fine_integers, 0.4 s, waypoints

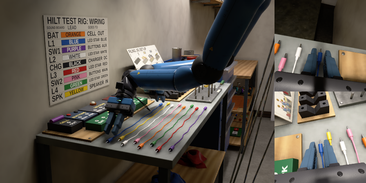R 525 -228 890, 0 -74 -67, -100 1 0, 20. L 525 261 890, 0 74 -67, 100 0 0, 20. Base. Camera 42 1092 1236, 41 -89 -22, -91 -42 -1
52522,-22821,88982,17195,-17306,7657,2000,52454,26098,88959,-17266,-17294,-7665,2000,0,0,0

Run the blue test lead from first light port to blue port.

52586,-22851,88254,17270,-17251,7635,2000,52549,26023,88170,-17271,-17325,-7705,2000,5,3,1
